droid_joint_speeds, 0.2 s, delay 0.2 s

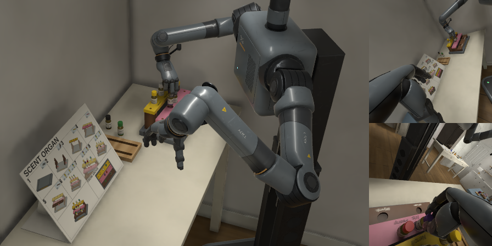R joints -27 59 12 111 96 -89 -99, 293 -420 171, 0 0 -100, -20 98 0, 13, tips 17 30 123, 25 60 125, 6 59 125, -14 43 56. L joints 7 59 22 127 101 -99 -28, 431 302 454, 1 0 -100, -36 93 -1, 96, tips 17 13 122, 29 -106 123, 6 -107 125, -18 -107 121. Torso joints 858. Base. Camera 619 1310 1308, -18 -79 -59, -98 19 4

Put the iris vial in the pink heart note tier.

[0.14, 0.02, -0.15, -0.12, -0.01, -0.05, 0.04, 0.99, 0.000, 0.000, 0.000, 0.000, 0.000, 0.000, 0.000, 0.000, 0.000, 0.000, 0.000, 0.000, 0.00, 0.00, 0.00, 0.00, 0.00, 0.00, 0.00, 0.00, 0.000, 0.000, 0.000, 0.000, 0.000, 0.000, 0.000, 0.000, 0.000, 0.000, 0.000, 0.000, 0.000, 0.000, 0.000, 0.00]
